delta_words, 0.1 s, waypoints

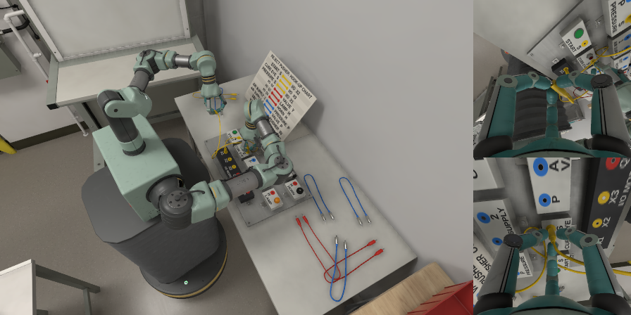R 57 974 740, -7 100 -5, -98 -6 16, 16, tips 0 -16 146, 14 8 147, -14 9 147. L -104 884 877, 11 92 -37, 96 -1 26, 10, tips 0 16 132, 10 -5 131, -10 -6 131. Base. Camera 1044, 0 82 57, 100 0 0

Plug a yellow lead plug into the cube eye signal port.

R left 1 down 5 tipaway 3 tipright 4 open 1t500501500i500500500m501500500 L up 1 near 1 ccw 1 close 10t500492495i500505498m500504499 B500500501
